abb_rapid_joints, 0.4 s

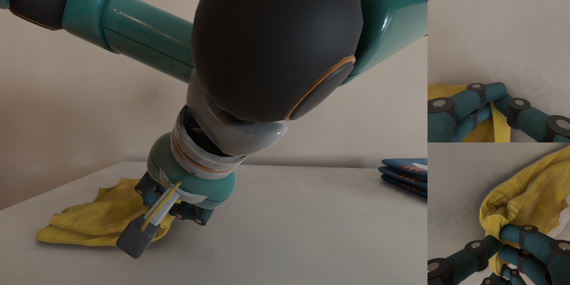R joints 121 34 -100 131 31 -72 64, 416 95 846, 58 44 -69, 2 84 54, 0, tips 0 -6 143, 12 8 145, -12 7 145. L joints 122 34 -100 102 -114 98 -3, 540 86 845, 49 48 -73, 0 -84 -55, 0, tips 0 4 143, 12 -1 143, -12 -10 147. Torso joints 391. Base. Head 6 9. Camera 189 9 975, 98 10 -15, 10 -100 0
T_ROB_R: MoveAbsJ [120.6,34.0,-99.9,130.9,31.0,-71.6,63.7], vmax, fine, tool0;
T_ROB_R: g_MoveTo 0.0;
T_ROB_R: Set_thumb [0.0,-6.3,143.5];
T_ROB_R: Set_index [11.5,8.1,145.4];
T_ROB_R: Set_middle [-11.5,6.5,145.4];
T_ROB_L: MoveAbsJ [121.9,33.9,-99.8,102.2,-113.7,98.4,-2.9], vmax, fine, tool0;
T_ROB_L: g_MoveTo 0.0;
T_ROB_L: Set_thumb [0.0,3.9,142.8];
T_ROB_L: Set_index [11.5,-0.9,143.2];
T_ROB_L: Set_middle [-11.5,-10.0,146.9];
Set_torso [391.1];
Set_base [0.0,0.0,0.0];
Set_head [5.6,8.5];

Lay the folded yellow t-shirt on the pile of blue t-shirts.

T_ROB_R: MoveAbsJ [127.3,31.8,-98.4,128.6,43.3,-72.3,59.1], vmax, fine, tool0;
T_ROB_R: g_MoveTo 0.1;
T_ROB_R: Set_thumb [0.0,3.0,139.1];
T_ROB_R: Set_index [11.5,-0.9,141.5];
T_ROB_R: Set_middle [-11.5,-1.3,142.1];
T_ROB_L: MoveAbsJ [122.6,39.8,-96.6,106.7,-112.8,95.3,-2.6], vmax, fine, tool0;
T_ROB_L: g_MoveTo 0.1;
T_ROB_L: Set_thumb [0.0,-4.6,138.7];
T_ROB_L: Set_index [11.5,1.8,141.8];
T_ROB_L: Set_middle [-11.5,3.3,141.4];
Set_torso [393.4];
